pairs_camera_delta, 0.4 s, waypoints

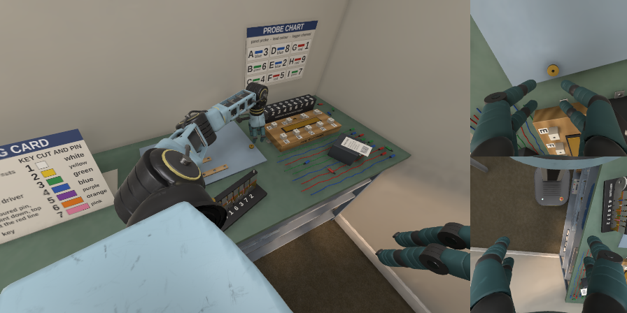R 220 144 154, 0 68 73, -51 -63 59, 112, tips 19 -66 131, 19 66 131, -19 66 131, -19 -66 131. L 102 -96 813, 9 68 73, -16 -71 68, 36, tips 18 26 131, 19 -26 131, -19 -26 131, -19 26 131. Base. Head 59 47. Camera 618, 0 -68 -73

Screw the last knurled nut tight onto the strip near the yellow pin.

R: position x=+0 y=+0 z=+0 rotation rx=-0.1 ry=-0.1 rz=+0.1 | L: position x=-2 y=+32 z=+54 rotation rx=+0.8 ry=-10.3 rz=-10.7 grip=+1 index index_x=+0 index_y=+0 index_z=+1 ring ring_x=+0 ring_y=+1 ring_z=+0
